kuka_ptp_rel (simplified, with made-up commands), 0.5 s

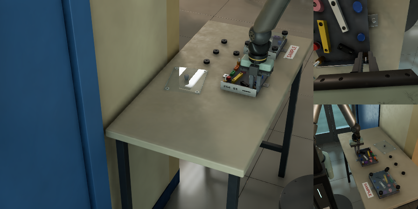R joints 44 34 -37 135 52 26 56, 121 -343 829, 0 0 -100, 1 100 0, 12. Torso joints 521. Camera 1689 48 1849, -73 -38 -57, -44 90 -3

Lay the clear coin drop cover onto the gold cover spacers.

PTP_REL {A1 -2.31, A2 -1.52, A3 -2.71, A4 0.18, A5 -2.51, A6 1.57, A7 2.24}
GRIP(27.0)
